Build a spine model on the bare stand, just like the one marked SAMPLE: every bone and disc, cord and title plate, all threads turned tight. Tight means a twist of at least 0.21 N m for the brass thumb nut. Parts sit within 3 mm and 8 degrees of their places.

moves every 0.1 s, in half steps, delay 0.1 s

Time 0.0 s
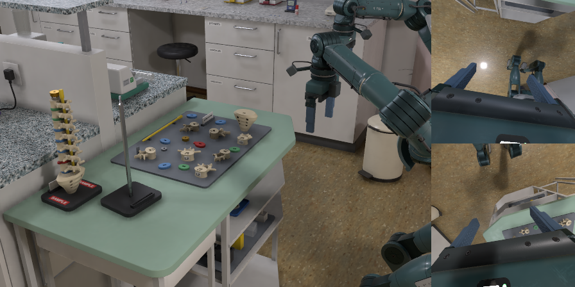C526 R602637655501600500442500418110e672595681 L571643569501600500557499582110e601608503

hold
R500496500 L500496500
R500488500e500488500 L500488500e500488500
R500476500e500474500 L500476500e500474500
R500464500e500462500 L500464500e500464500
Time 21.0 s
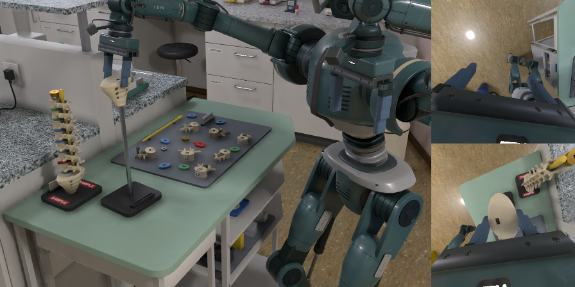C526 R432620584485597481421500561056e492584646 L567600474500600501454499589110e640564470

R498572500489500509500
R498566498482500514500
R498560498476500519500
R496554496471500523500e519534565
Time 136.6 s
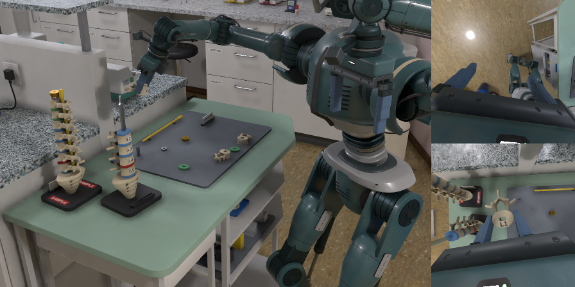C526 R440637626456589516534500594043e506605682 L567600474500600501454499589110e640564470

R452450392500526500500
R452452392500524500500
R454454396500522502500
R462460411500518502500
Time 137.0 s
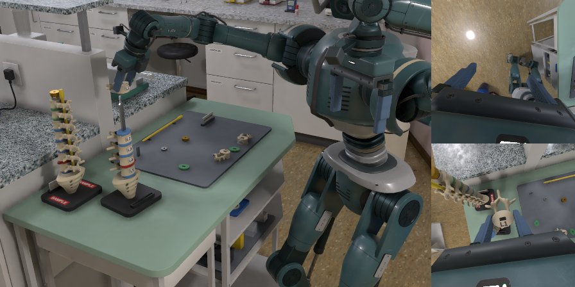C526 R430627602461589524552499586043e491597655 L567600474500600501454499589110e640564470

R470468430500514502500
R479480453500510502500
R487488472500506502500
R493494489
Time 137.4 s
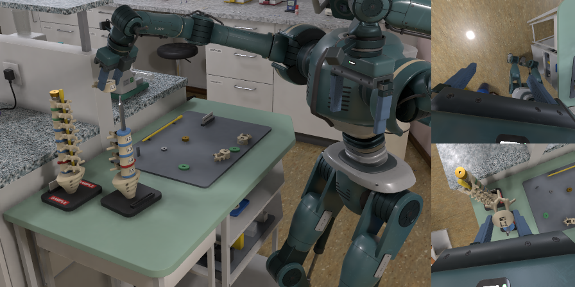C526 R425621589463588528560500580043e488592633 L567600473500600501454499589110e640565470

hold
hold
hold
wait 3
R511500493
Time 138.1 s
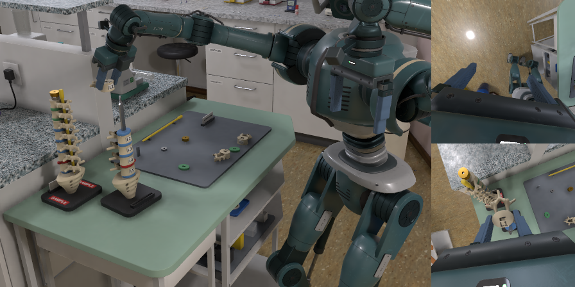C526 R424620588463588528561500580043e488591631 L567600473500600501454499589110e640565470

R524502487
R535502480e502492504
R539502480e504484504
R530504485e504484504
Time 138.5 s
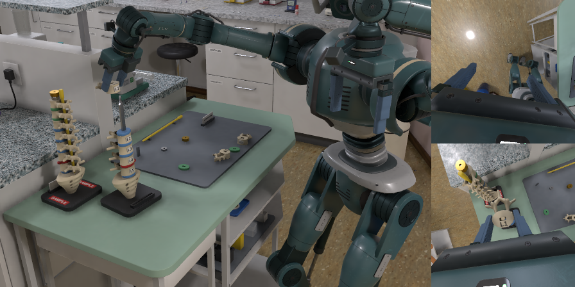C526 R430621585462588529561500580043e488591632 L567600474500600501454499589110e640565470

R519506490e502492502
R509510495e502492502
R502512498e502494502
R500512500
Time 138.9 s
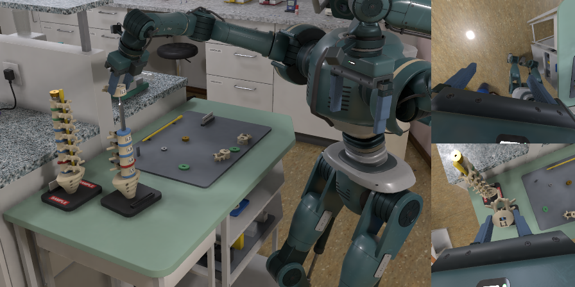C526 R433622583462588529561500579043e489588633 L567600473500600501454499589110e640564470

R500510500
hold
hold
hold
R500510500
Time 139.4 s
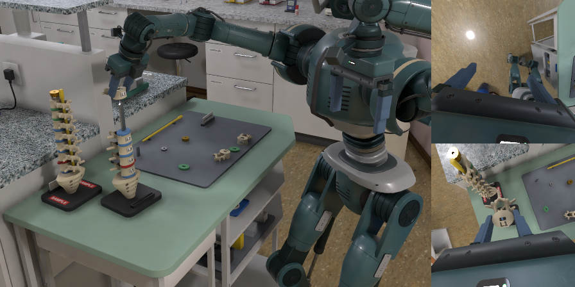C526 R433624583463588528561500580043e489589633 L567600473500600501454499589110e640564470

R500524500
R498542500
R498554500
R500570500
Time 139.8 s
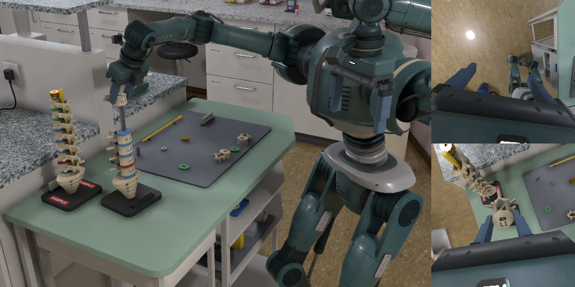C526 R433630583463588529561500579043e488591634 L567600474500600501454499589110e640564470

R498582500
R498576500
R498556500
R498536500
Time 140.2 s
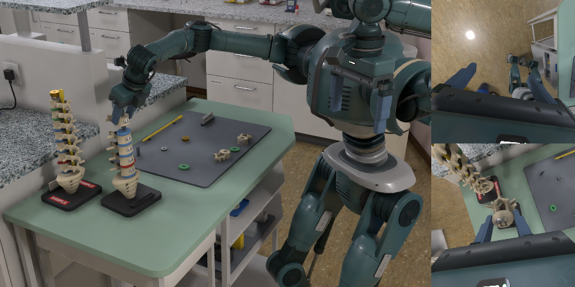C526 R433646583463588529561500579043e487598636 L567600474500600501454499589110e640564470

R498520500
R498508500
hold
R498502500500500500500
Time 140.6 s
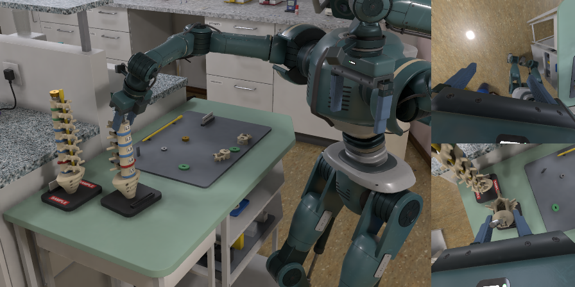C526 R433649583462588529561500579043e487600636 L568600474500600501454499589110e640564470

hold
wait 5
R498502500500500500513
hold
hold
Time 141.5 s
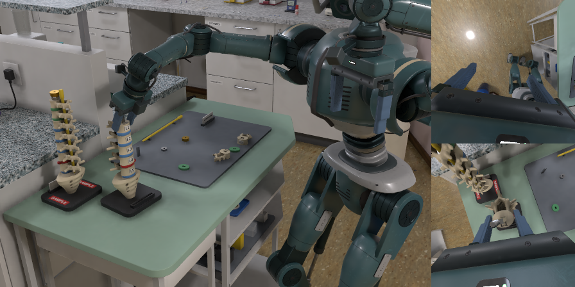C526 R433650583462588529561500579050e487600636 L567600474500600501454499589110e640564470

hold
R504496498
R516488488
R533476476
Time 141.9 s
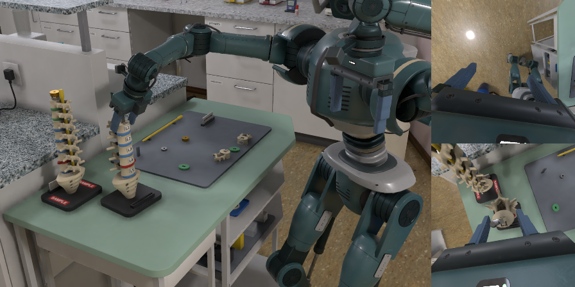C526 R434649583462588529561500579056e487600636 L567600474500600501454499589110e640564470

R554460472
R569452480500498500497
R574468505500496500500e508472531
R569498530500494500500e512472552
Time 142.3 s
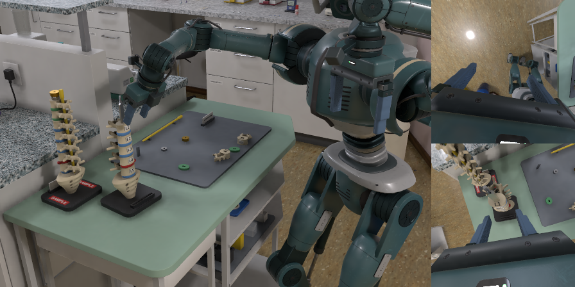C526 R446641578462588528560500580053e487597635 L567600473500600501454499589110e640564470

R554540557500494498500e512496570
R538574573500494498500
R530594584500494498500
R528594584500494498500
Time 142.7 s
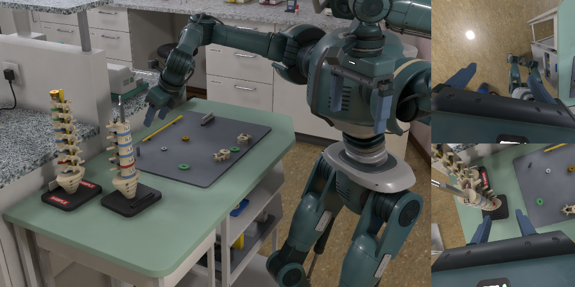C526 R456651591460588526556501583053e489596649 L567600473500600501454499589110e640564470

R529592582500494498500
R529592582500494498500
R529592582500494500500
R529592582500494500500
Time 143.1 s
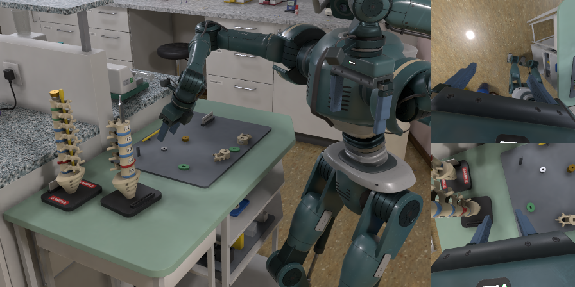C526 R462671609460588524552500585053e495605667 L567600473500600501454499589110e640564470

R529590580500494500500
R527584576500494498500
R523570563500494498500
R518558550500496500500
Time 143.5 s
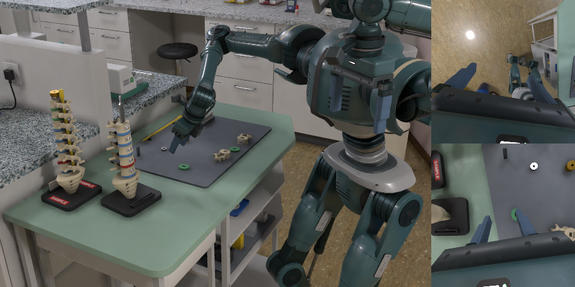C526 R468689626459588523548500588053e505612681 L567600474500600501454499589110e640564470

R512538534
R508524521500498500500
R505510511
hold
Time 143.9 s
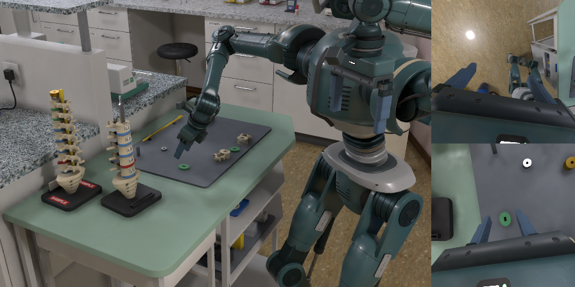C526 R470697632458588522546500589053e510615686 L567600473500600501454499589110e640564470

hold
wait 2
R498514498500502500497
R500528496500502500492
R500538496
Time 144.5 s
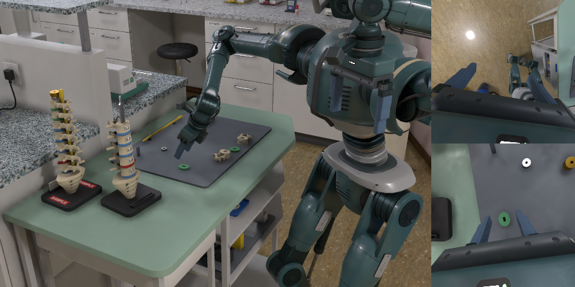C526 R470698632458588522546500589051e510615686 L567600474500600501454499589110e640564470

R500540498500502500500
R500534498
R500524498
R500516498
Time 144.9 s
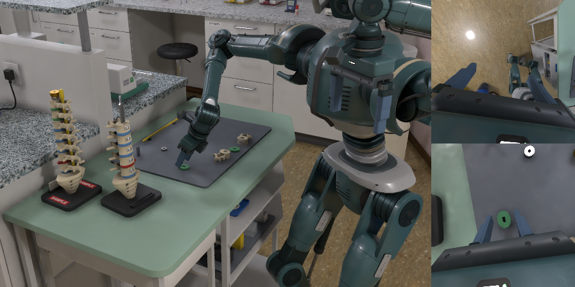C526 R471705632459588522548500588045e507618683 L567600474500600501454499589110e640564470

R500512500e495498495
hold
hold
hold
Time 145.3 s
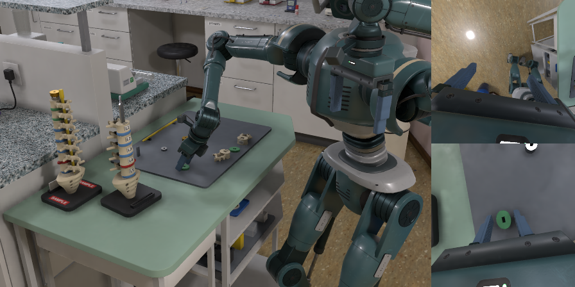C526 R471708631459588522548500588045e506618681 L567600474500600501454499589110e640564470

R500500500500500500484
hold
hold
hold
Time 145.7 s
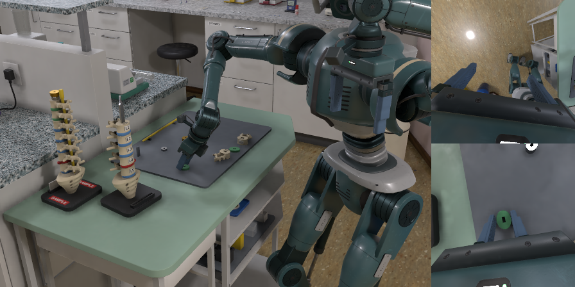C526 R471708631459588522548500588032e506618681 L567600473500600501454499589110e640564470

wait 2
R500482500
R500462498500498500500
R493438489500488500500
R486420478500478500500
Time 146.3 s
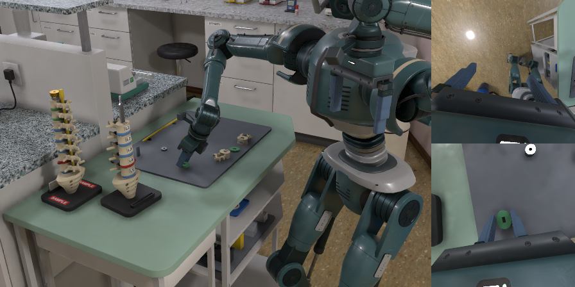C526 R471704631459588522547500588032e507617683 L567600473500600501454499589110e640564470

R478404467500464500500
R471396458500454500500
R467392454502450500500
R466390450502446500500
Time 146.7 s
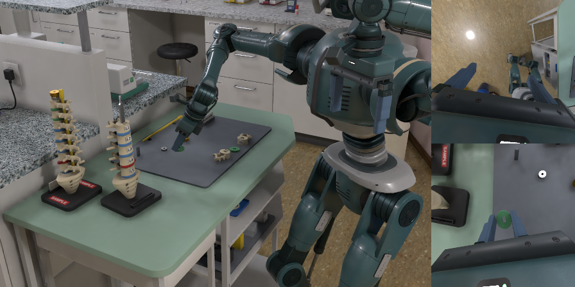C526 R466685625455588511524500597032e511612688 L567600474500600501454499589110e640564470

R466390450500446500500e504474500
R466390450500448500500e496472496
R464392447500446500500e488472486
R462398443500446500500
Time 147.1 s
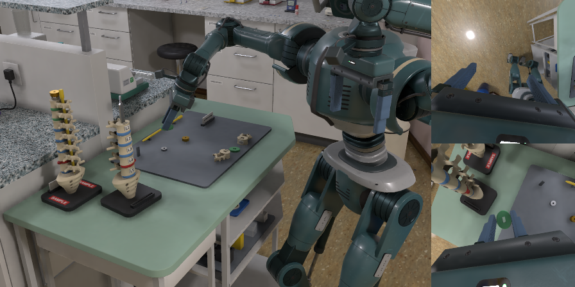C526 R459661614454588493486500599032e512607688 L567600474500600501454499589110e640564470

R459402439500448502500
R455406434500448502500
R456412432500448500500
R455418434500450500500
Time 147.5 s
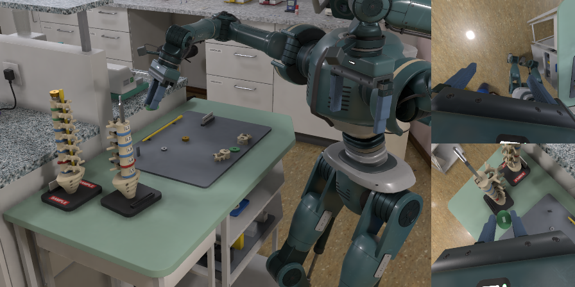C526 R450640601460588476449500586032e506601681 L567600474500600501454499589110e640564470

R462430443500458502500
R471446454500468502500
R479462469500478502500
R486478482500486500500
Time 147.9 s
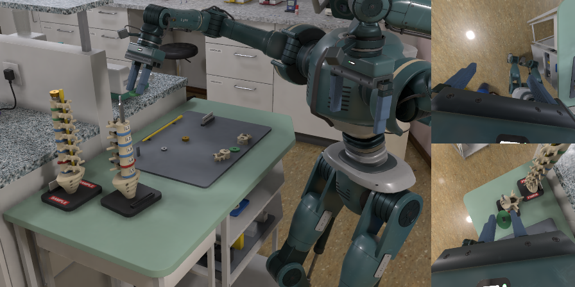C526 R442625588469588465425500566032e498595670 L567600473500600501454499589110e640564470

R493490493
R498498498
R500500500500500502500
hold
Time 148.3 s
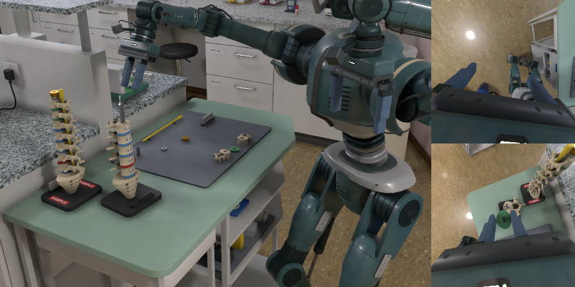C526 R440622586472588463421501561032e497594667 L567600473500600501454499589110e640564470

hold
hold
hold
R489500495e497488490
R477502487e492490481
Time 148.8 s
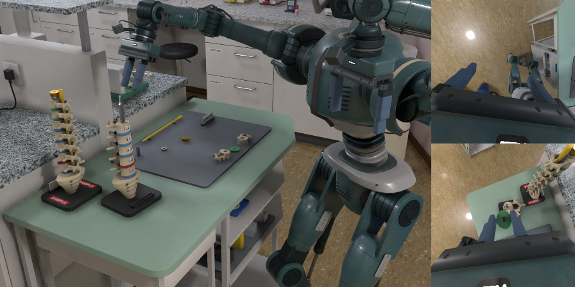C526 R440622586471588463421500561032e497594667 L567600474500600501454499589110e640564470

R470500480
R468502480500502500500
R478504485
R487506492
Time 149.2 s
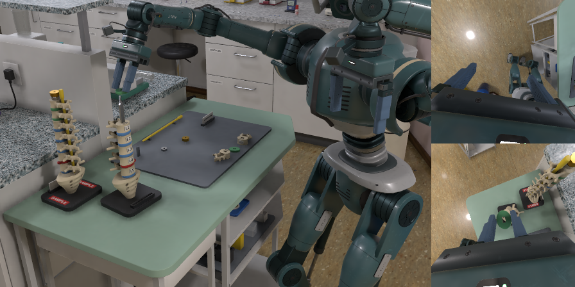C526 R434622582471588463421500562032e495592661 L567600473500600501454499589110e640564470

R494508497
R498510500
R500512500
R500510500
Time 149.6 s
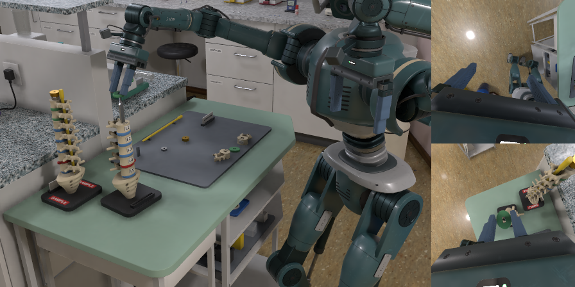C526 R433624581471588463421500562032e494593660 L567600474500600501454499589110e640564470

R500506500
hold
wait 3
R500510500
R500520500
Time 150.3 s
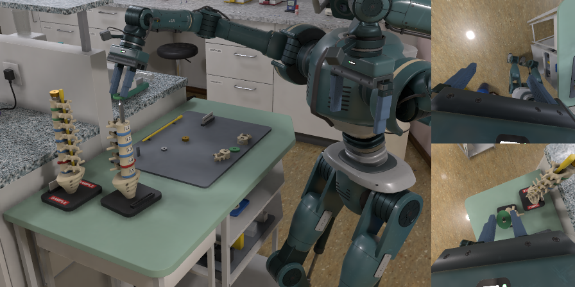C526 R433625581471588463421500562032e494593660 L567600473500600501454499589110e640564470

R500532500
R500540500
R500554500
R500562500
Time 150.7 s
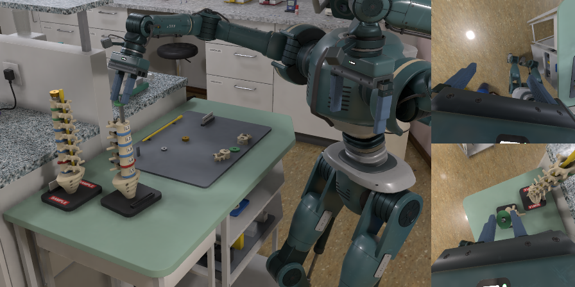C526 R433631581471588463421500562032e494596661 L567600473500600501454499589110e640564470

R498556500
R498540502
R500524502
R500516502
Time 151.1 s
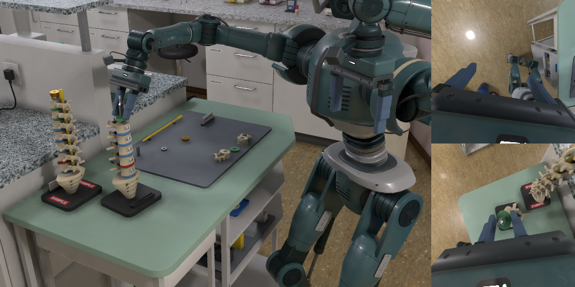C526 R433642581471588463421500561032e494600663 L567600474500600501454499589110e640564470

R498508500
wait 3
R500502500500500500514
hold
hold
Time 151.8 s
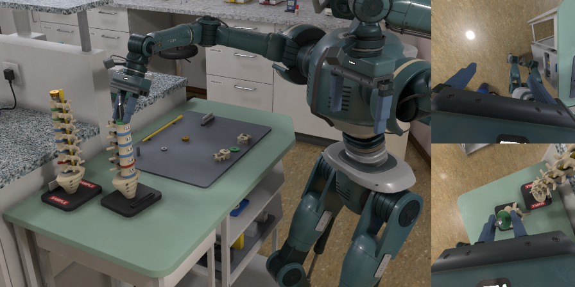C526 R433644581471588462421500562032e494601663 L567600473500600501454499589110e640564470

hold
hold
hold
R498502500
hold
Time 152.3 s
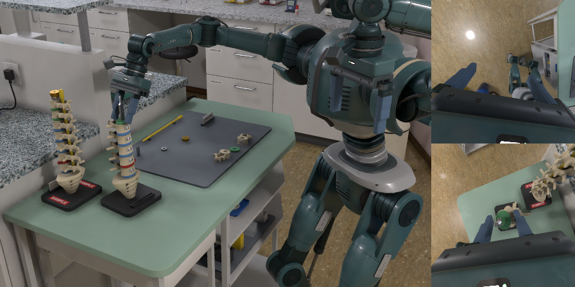C526 R433645582471588463421500562046e494601663 L567600474500600501454499589110e640565470

R507490507
R518476522
R530468540500508500503
R542470557502520498500
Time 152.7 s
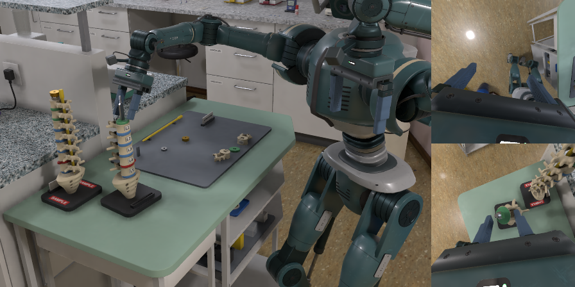C526 R435641585471588463422500562046e495600665 L567600473500600501454499589110e640564470

R552478571502534498507e541492561
R559490579502548496500
R560506586503558494505
R554522585503564494500
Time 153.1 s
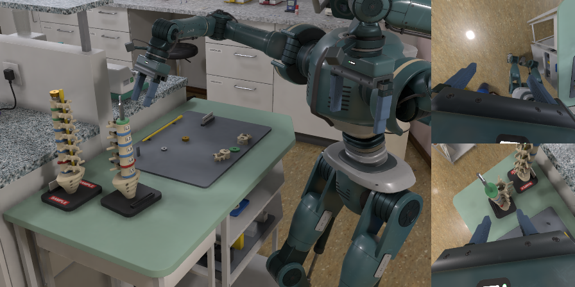C526 R447637600463589474442500582060e503600678 L567600474500600501454499589110e640564470

R549540582503566494500
R541554575503564492500
R536570573501564492500
R530580570501564494500
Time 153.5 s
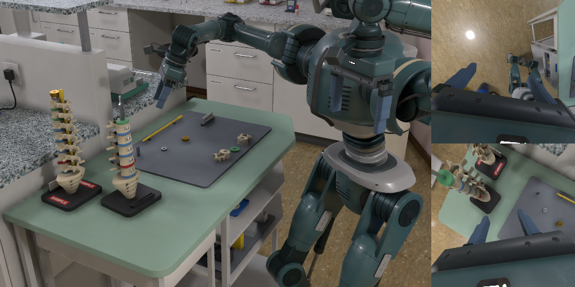C526 R456646617459591494486500599061e511604687 L567600474500600501454499589110e640564470

R532582568501566494500
R538578567499566494500
R547570564497564494500
R559562563497564494500
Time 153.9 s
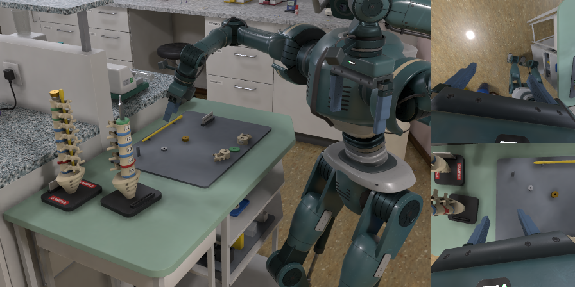C526 R464663632464593512534501594061e517608692 L567600473500600501454499589110e640564470

R569554563499564494500
R577546562496564496500
R583544560496564496500
R586542558496564496500e561514527
